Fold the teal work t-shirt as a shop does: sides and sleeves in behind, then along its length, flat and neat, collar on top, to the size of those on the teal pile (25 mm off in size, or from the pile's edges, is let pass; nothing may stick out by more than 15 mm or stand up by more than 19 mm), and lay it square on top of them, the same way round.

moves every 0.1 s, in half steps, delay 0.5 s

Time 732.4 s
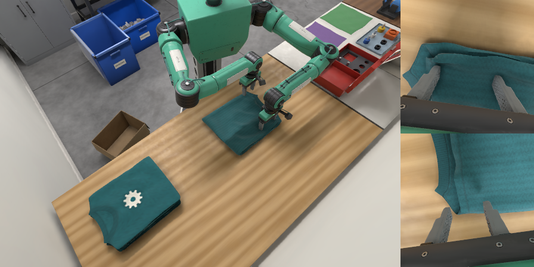C559 R544753467500600500423500437050e469688415 L566767422503600502422504437084e634709481

L505506510
L506508508
L504508506502500498500
hold
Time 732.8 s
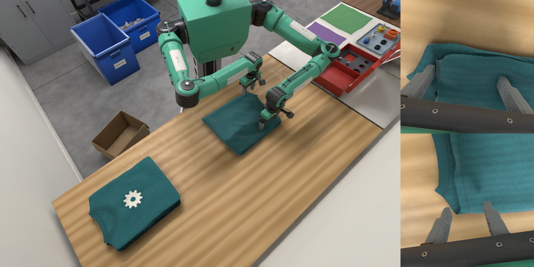C559 R544753467500600500423500437050e469688415 L568767423502600501422502437100e636710484

hold
hold
hold
hold
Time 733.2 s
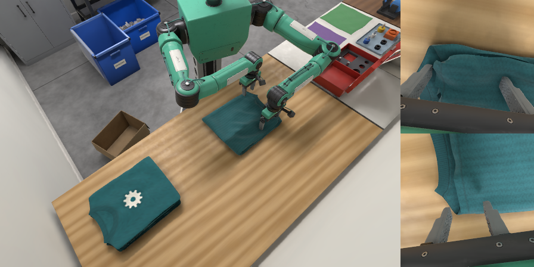C559 R544753467500600500423500437050e469688415 L569767424501600501422501437108e637710485

L500494502502500498500
L502490504502500496500
L502482504
L500470504502500496460
L504462508502500498460
L507460512500500500460
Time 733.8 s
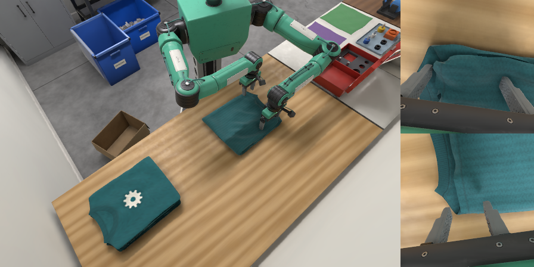C559 R544753467500600500423500437050e469688415 L569767424500600500422500437108e637710486

L513464517500500500474
L517472519
L517480517
L511484515
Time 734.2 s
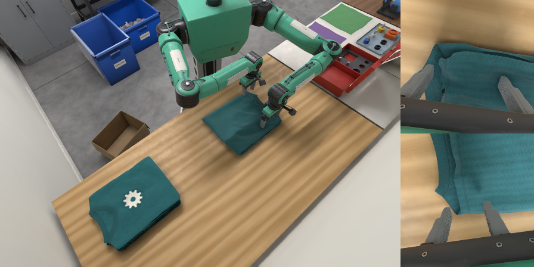C559 R544753467500600500423500437050e469688415 L570762425502600501422502437093e637708485

hold
hold
hold
hold
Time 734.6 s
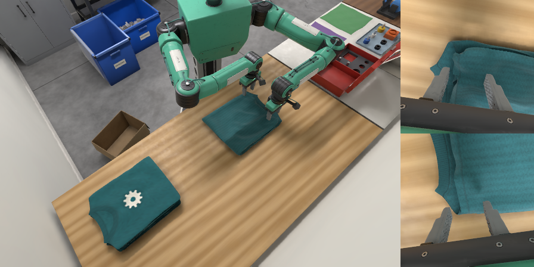C559 R544753467500600500423500437050e469688415 L573756428502600501422502437056e640705488

hold
hold
hold
R498502502500500502494 L500502500498500502488
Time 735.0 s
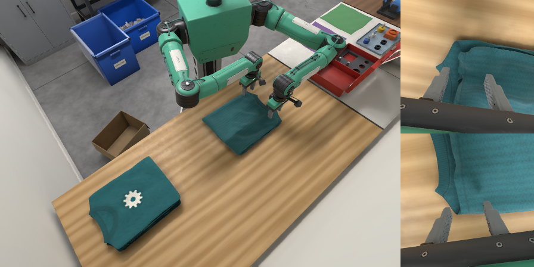C559 R544753467500600500423500437050e469688415 L574754429502600502422502437056e642704490

R500506504498500502500 L502506500
R500512506498500504500 L504512500496500504500
R498516506496500504500 L506516498494500506500
R498520506496500506500 L506520498494500508500
R498524506496500506500 L504524500494500508500
R498526504496502504500 L502526500496500506500
R496526502 L500526500
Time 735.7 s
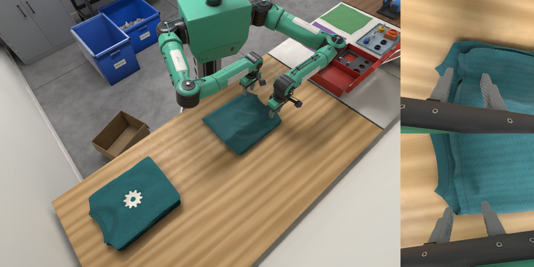C559 R545754467499600499423499437044e470689415 L575755429501600501422501437044e642704491

R496524502500500500500 L498524500
R496520502 L498520500
R498516502 L500516502
R498510502 L500510502
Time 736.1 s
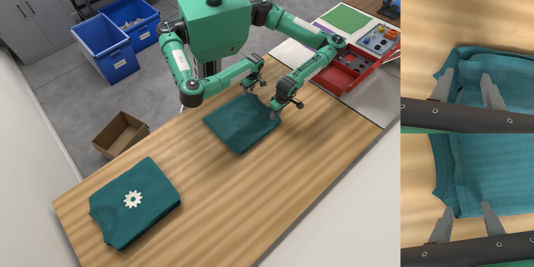C559 R545759468495600497423494437044e473690416 L576760428496600496422494437044e645707495

R498504502
hold
hold
hold
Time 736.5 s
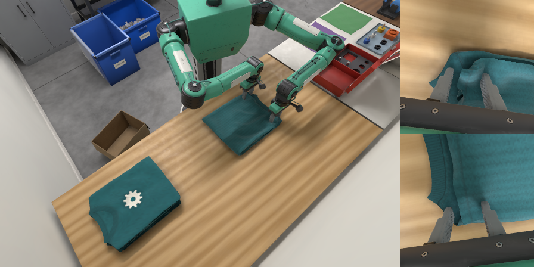C559 R544764468494600496422493437044e474693417 L577765428495600496422493437044e645710496

R498500500 L498500500
R498504500 L498502500
L498504502
R498504502 L498506502
L498506500
R498504500
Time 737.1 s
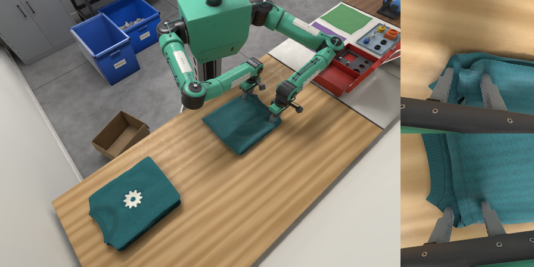C559 R544766468494600496422493437044e474694417 L577767428494600496423493437044e645711496

R498506500500500500497 L498506502
R498506500500500500490
hold
R498506502502500498509 L498508502
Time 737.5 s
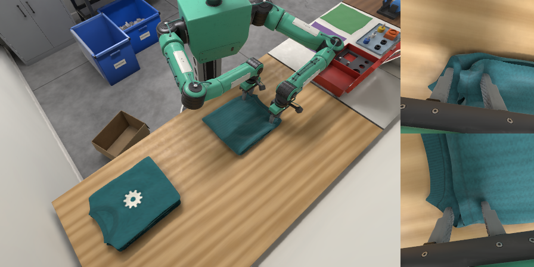C559 R544766468494600496422493437044e474694417 L577767428494600495423493437044e645711497

hold
hold
hold
hold
hold
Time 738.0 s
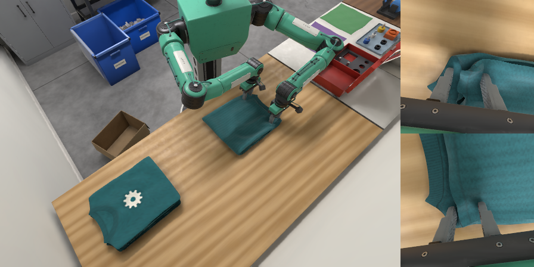C559 R544766468493600495423492437035e475694417 L577768428494600495423492437044e645711497

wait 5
R498506500500500500500 L498506502500500500500
R496504500498500502500 L498506502498500502500
R496504500498500504500 L498506502498500502500
R498506500498500502500
R496506500498500500493 L496506500500500500492
R494506498 L494506498
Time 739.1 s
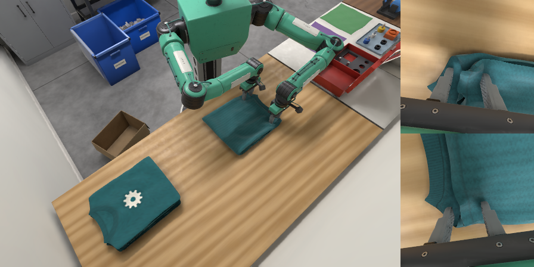C559 R545766468494600496423493437044e474694417 L577768428494600495423492437044e645711497

R492506496500500502490 L494506498500500500490
R492506498500500502500 L494508500498500500500
R494506498500500502495 L494508500498500502492
R492506496 L492508498
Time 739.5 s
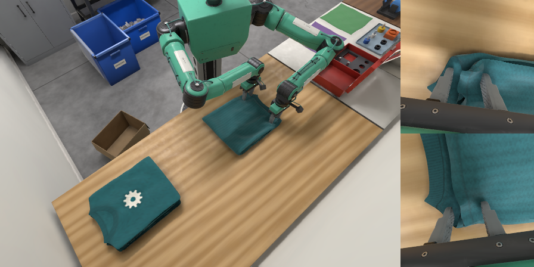C559 R545766468492599494423490437044e476694417 L577768428492599493423490437044e645712498

R492508498500500500494 L494508498502500500496
R492506496 L494508498
R492506498500500500494 L494508498500500498494
R492508496 L492508498
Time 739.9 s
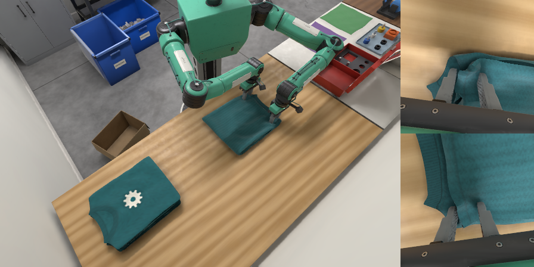C559 R544766468491599493423488437028e476693417 L576768427491599492423487437027e645712498

R492508496500500500493 L494508498500500498494
L492508498
R492508498500500500496 L494508498502500498495
R490506495502500500500 L494508498
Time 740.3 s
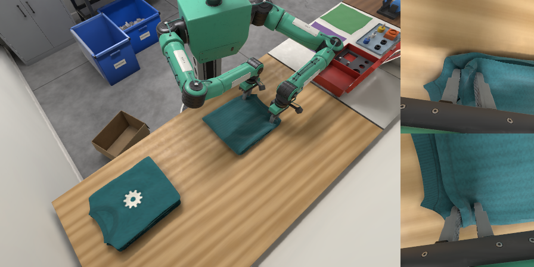C559 R543766467490599492423488437018e475693417 L575768427490599492423487437018e645712497

R490508495502500500495 L494510498500500498495
R492508498502500498500 L492508498500500498495
R492508498 L494508498
hold
